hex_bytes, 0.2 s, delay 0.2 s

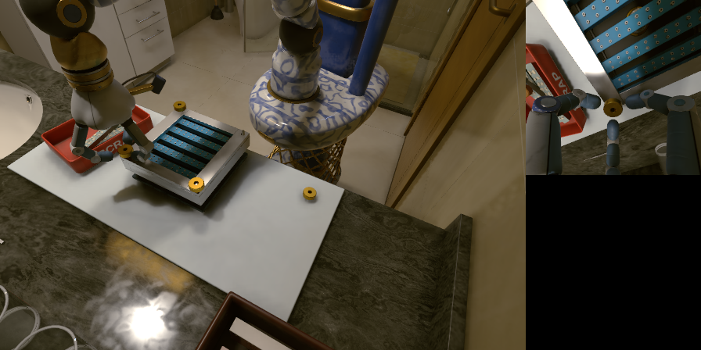R -236 398 375, 0 100 -1, 7 -1 -100, 39, tips 0 -28 133, 24 13 132, -24 13 133. Camera 481, 3 77 64, 100 -4 0

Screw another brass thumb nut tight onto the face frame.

8008008007FD7FE262BA8800800800800800800800800800
